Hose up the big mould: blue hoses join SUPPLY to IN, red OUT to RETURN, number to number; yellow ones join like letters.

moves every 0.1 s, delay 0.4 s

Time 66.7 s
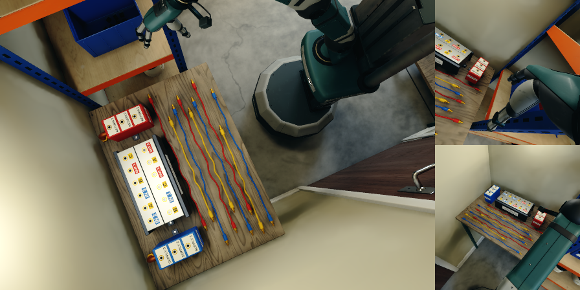C584 R461673344500600500402500478096t515488623i521606624m504606625e561669371

hold
R500498500
R500494500e500494500
R500489500e501486500
R500482500e502480500
R500478500e498480500
R499473500e493484498
R500472500e491485498
R500475500e496482499
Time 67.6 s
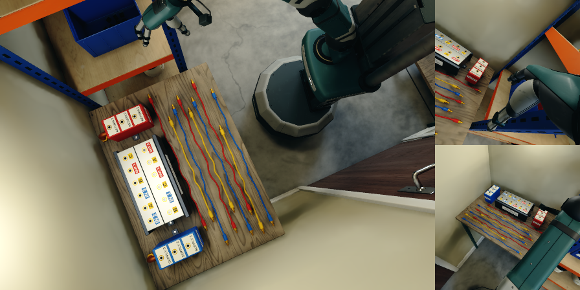C584 R461669345500600500402500478096t515488623i521606624m504606625e561667371

R500479500e500479500
R500480500e502477501
R500480500e502477500
R500478500e500479500
R500477500e499479500
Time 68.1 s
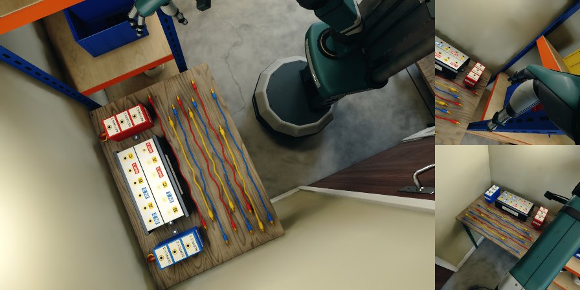C584 R461657344500600500402500478096t515488623i521606624m504606625e558657370

R500478500e500478500
R500479501e501478500
R500479501e501478500
R500479500e500479500
R500479500e500479500
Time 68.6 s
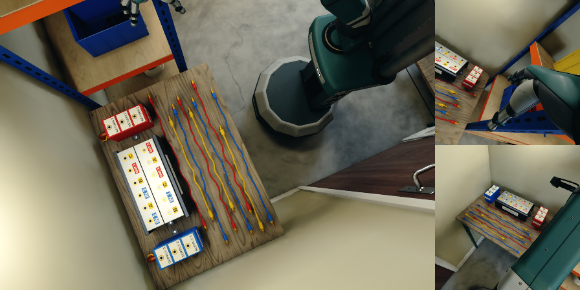C584 R461645344500600500402500478096t515488623i521606624m504606625e559646370

R500480500e501478500
R500480500e501478500
R500480500e502477500
R500484500e507473502
R500489500e508477502
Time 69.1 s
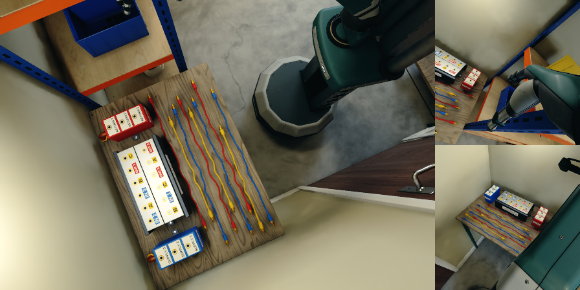C584 R461634345500600500402500478096t515488623i521606624m504606625e559635371

Re504489501
hold
hold
hold
hold
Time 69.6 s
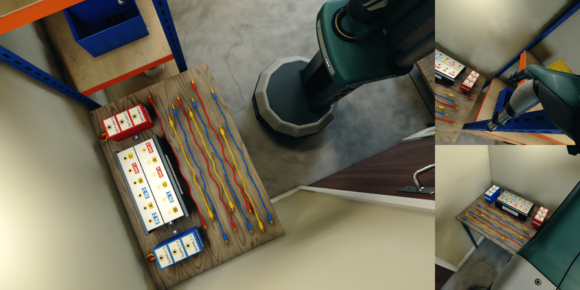C584 R461626345500600500402500478096t515488623i521606624m504606625e561622371

Rm500499500
Ri498500500m500485500
Ri496500500m500453485
Ri495500500m501444465
Rm502456453
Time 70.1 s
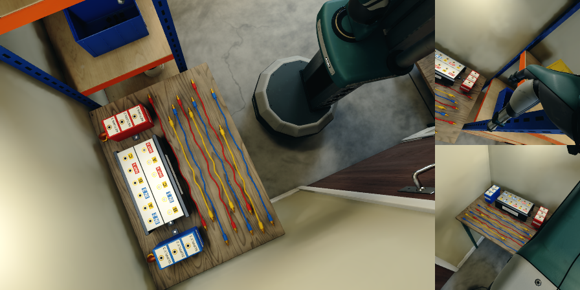C584 R461626344500600500402500478096t515488623i521606624m504606625e561622371

Ri498500500m502481463
hold
hold
Rm500499498
R505502501500500501500t500511501i499489501
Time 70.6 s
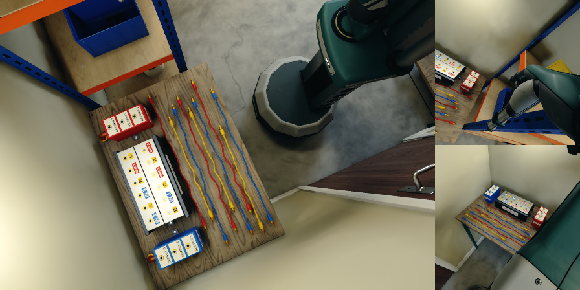C584 R461626344500600500402500478072t515488623i516604624m505546586e561622371

R515508501499500502500m500500499
R528515503499500503500t500513501i500487501
R538523505498500504500t500510496i500488490
R542530506498500504500t500511490i500487486
R544535507498500503500t501513483i501489483
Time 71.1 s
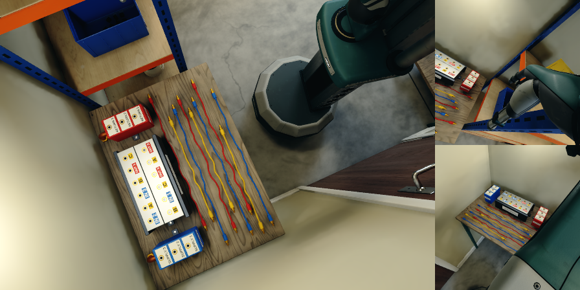C584 R462627345500600500402499478063t515493624i515599625m506543575e563620372

R544538508499500502500t500510486i501490490
R543539509499501501500t501511491i502490496
R538540514499502501500t501511496i501490499
R528541524499505502500t501510499i501495500
R516541534500507502500t501508499i501495500
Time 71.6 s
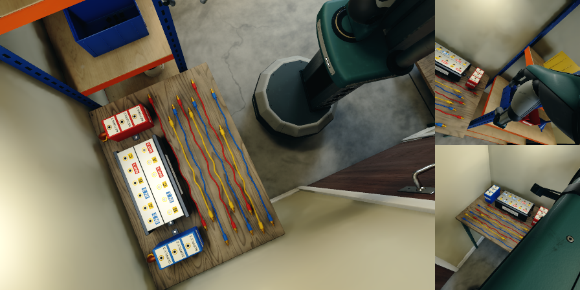C584 R482641347492600497403492478033t516513613i516579610m506544574e595606379

R505539541500509502500t500501499i501495498m500500499
R500537545500511502500t499495500i500498500m500500501
R500535547500512502500t500499500i500499500
R503534549500512502500t500503500m500500501
R507533550501512502500t501504500
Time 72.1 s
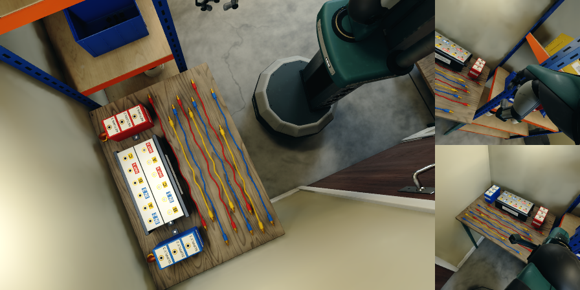C584 R496659357488599495402487485015t517526607i517568608m506544574e617604384

R509532550501512502500t501506498i501493498m500500499
R509530551501512502500t502515494i503485493m500500497
R508528553501513502500t500501500i499501500m500500499
R507525555500514502500m500500501
R506522556500515502500
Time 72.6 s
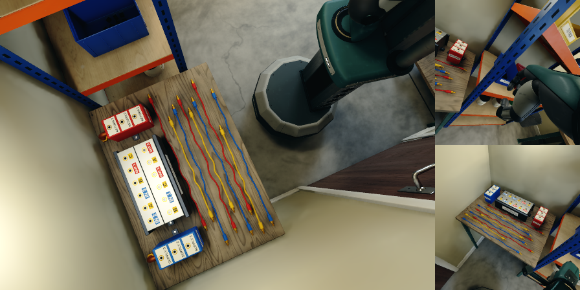C584 R498680383483598498402483507012t517527606i518566607m506544575e619604383

R506520558500515502500
R507519558501514501500
R509519558501514501500
R512519557500514502500
R516519556500515502500
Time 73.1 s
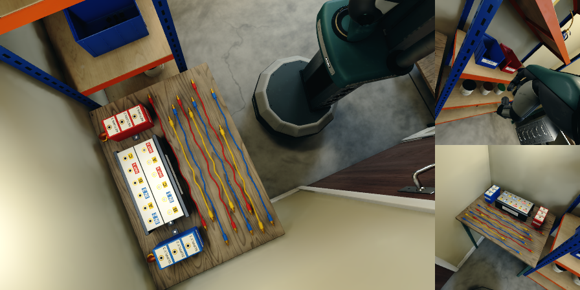C584 R501693409479598502407479531009t517529606i518565607m506543574e615604382

R519519555501514502500
R521519555501514501500
R522518552501513501500
R521516545501512501500
R518513537501510501500
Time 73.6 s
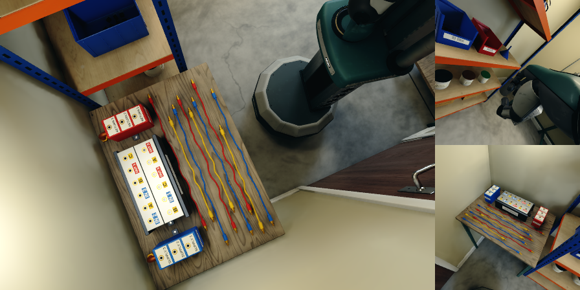C584 R507703437477597507419477553010t517529606i517565607m506544574e605604386

R514510529500507501500
R509507520500505500500
R505503511
hold
R501499501501500500500
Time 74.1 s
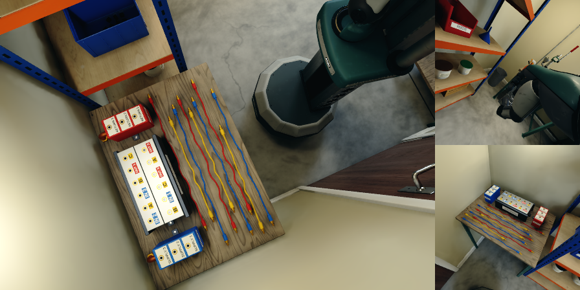C584 R516711459477596513432475568010t517529606i517565607m506544574e598606394

R501500501
hold
B500500501
B499500507
B498500518
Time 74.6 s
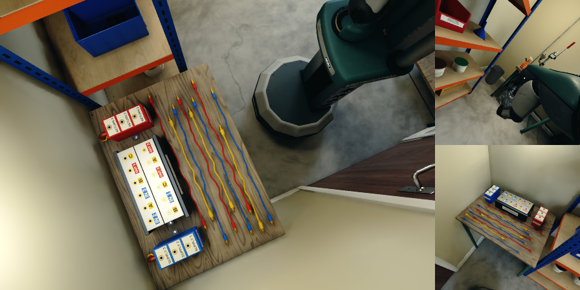C584 R518712463477596514434474570010t517529606i517565607m506544574e597606396

B497500529
R500500499 B496500539
R499500499 B495500548
B494500557
B493500564
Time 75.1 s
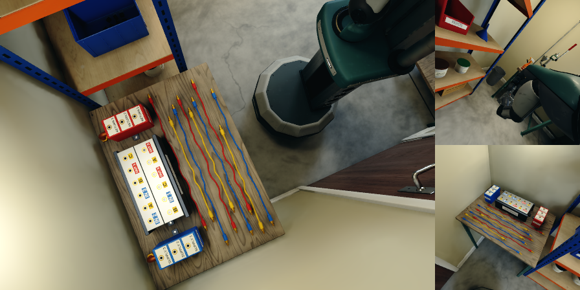C584 R516713459477596513431474568010t517529606i517565607m506544574e597606396

R500500499500500500500 B492500570
B491499576
B491499580
B491499582
B491499583
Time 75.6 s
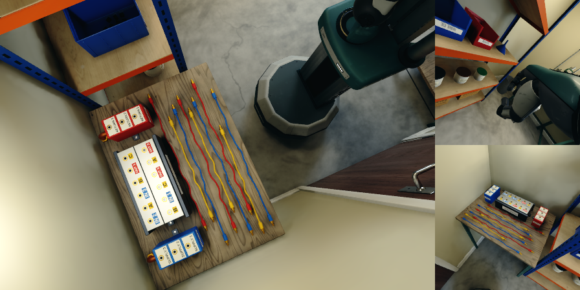C584 R506713437475596508419474553010t517529606i517565607m506544574e598606391

B491499583
B491499581
B491499578
B492499574
B493499568
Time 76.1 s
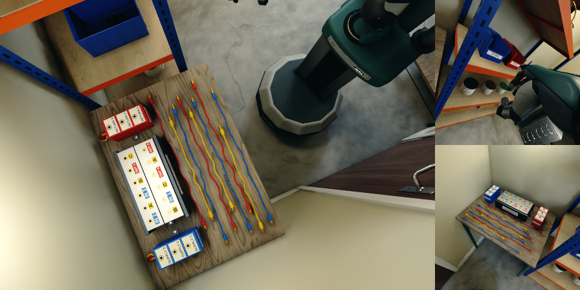C584 R501713401473596500407474527010t517529606i517565607m506544574e603606384

B493499561
B494500553
B495500545
R500500500 B496500535
B497500525
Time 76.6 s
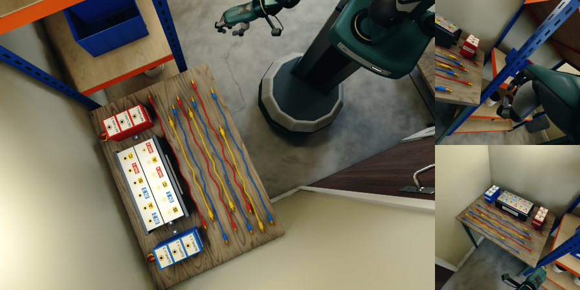C584 R506713369474596493403474501010t517529606i517565607m506544574e608606379

B499500515
R499500501 B502500506
B510500500
B523500498
B537500499
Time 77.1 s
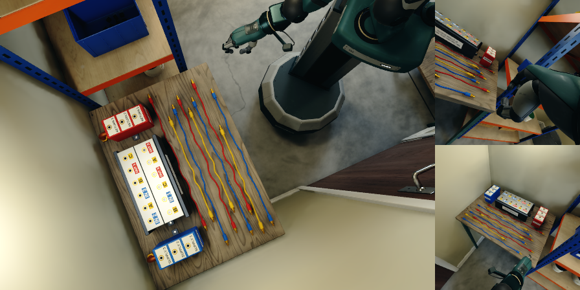C584 R511712353475596490404474488010t517529606i517565607m506544574e612606378

B548500499
B557500500
B562500499
B565500499
B563500499
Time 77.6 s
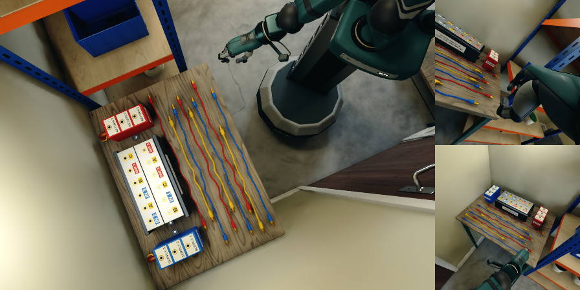C584 R507712343475596490404474488010t517529606i517565607m506544574e608606370

B559500499
B550500499
B540500499
B528500500
B514500500
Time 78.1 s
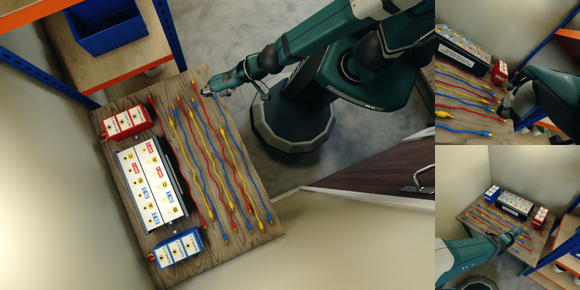C584 R495713317475596490404474489010t517529606i517565607m506544574e595606341

hold
hold
hold
hold
hold
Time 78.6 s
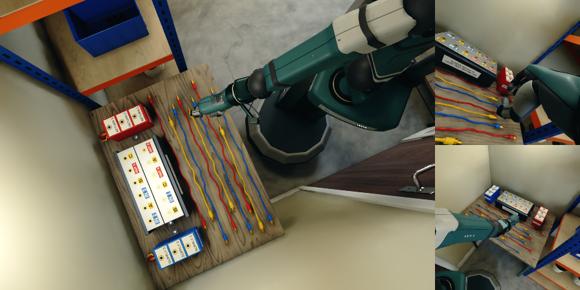C584 R487713299475596490404474489010t517529606i517565607m506544574e587606323

hold
R501501505503498501500
R502504509507497502500
R504506515510495503500
R505508519513493503500
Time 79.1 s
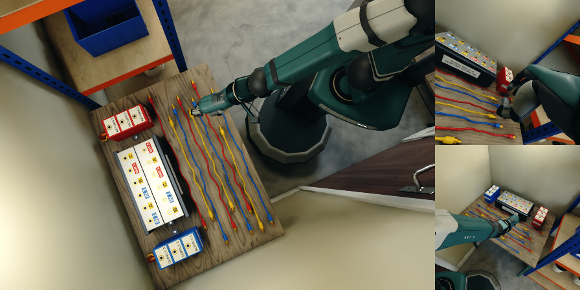C584 R487713300475596490404474489010t517529606i517565607m506544574e588606324

R505509521515492504500
R505510522516492504500
R505512523516493503500
R505514523515493503500
R505517522515493503500
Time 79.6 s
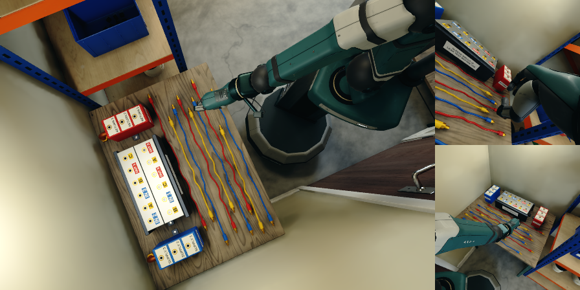C584 R488715307471596503407473476010t517529606i517565607m506544574e588606324

R504519522516493503500
R505522523516493502500
R505525523516494502500
R504532522515494502500
R503538520514494502500
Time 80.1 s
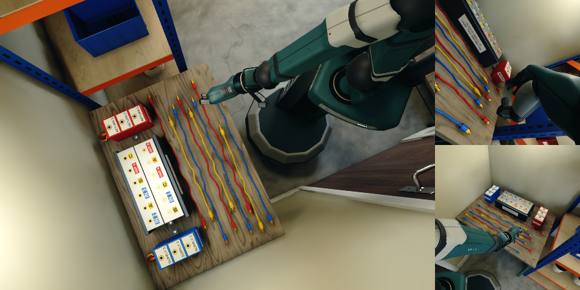C584 R490721318464590523412476459010t517529606i517565607m506544574e584607326

R502539515511496501500
R501535509506498501500
R501528504503499501500
R500520501
R500510500
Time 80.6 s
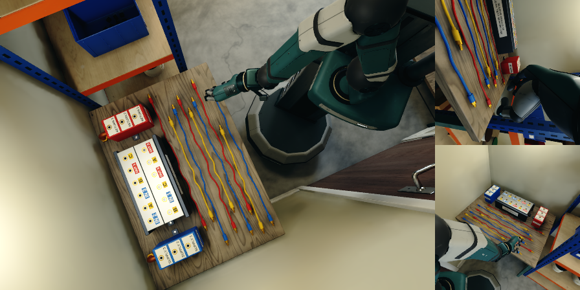C584 R492736330457580542419486443010t517529606i517565607m506544574e568614327

R500503500
hold
R500500500
R500501500
R500507500499501500500
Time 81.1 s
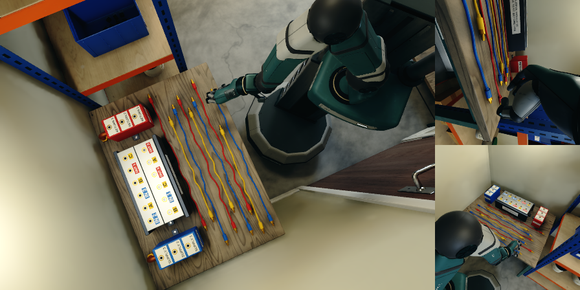C584 R492749332455576546420489440010t517529606i517565607m506544574e554623328

R499513500498501500500
R499519499498501499500
R498520499498501500500
R499519499
R499515499
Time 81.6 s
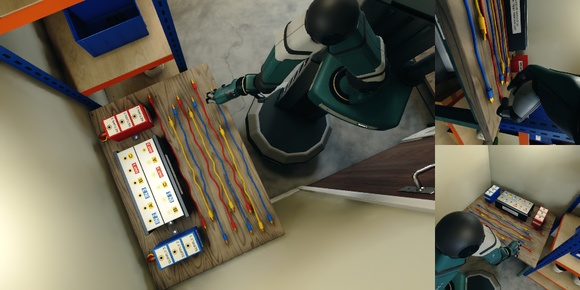C584 R492750333455577546420488441010t517529606i517565607m506544574e553624328

R499511499
R499507499
hold
R500501500
Rt501499501
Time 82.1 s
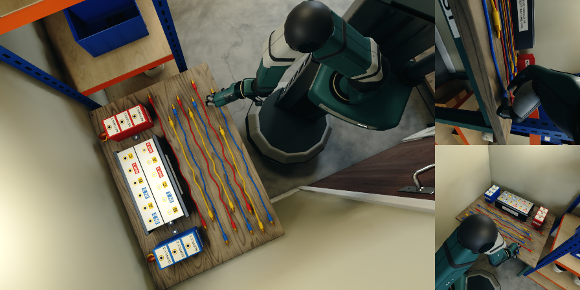C584 R492760332456578544419487442010t517529606i517565607m506544574e545632328

hold
Rt501504501i501496501
R500502500
R499503500i501495500
Rt501503500i500495499
Ri500495500
Rt502500501i500499500
Rt503507496i502492495m500500498
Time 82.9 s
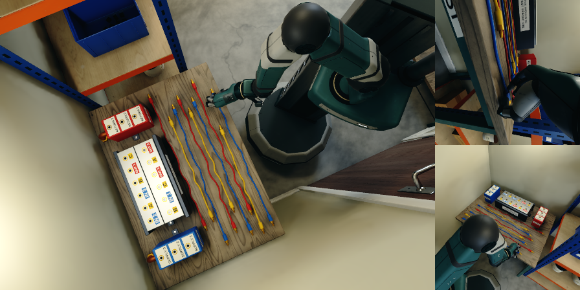C584 R492761332456578544419487442007t517531606i518563608m506543574e543633328

Rt504517490i504483488m500500497
Rt505524485i505478483m500500497
Rm500500497
Rt505525483i505476483m500500497
Rm500500497
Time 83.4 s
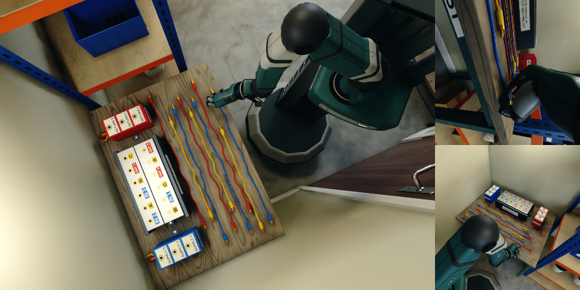C584 R492761332456578544419487442003t516533606i519559608m506543574e543634328

Ri505476483m500500497
hold
Rt506525482i505476482m500500497
R499501500
R499495500m500500497
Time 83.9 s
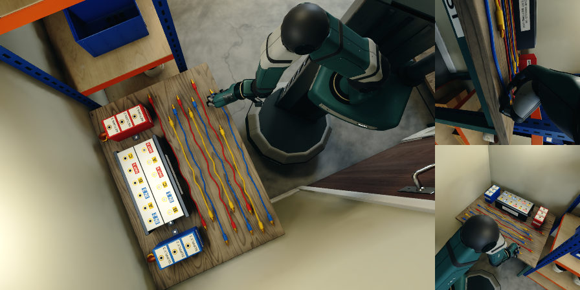C584 R492761332456578544419487442002t516534606i519558607m506544569e543634328

R499486500
R499472497498501500500t505524482i505477483m500501498
R499462493495502501500t503521485i504480487m500501498
R496461486490504502500t501518488i503484490m500501497
R493465479485505502500t499513491i502488493
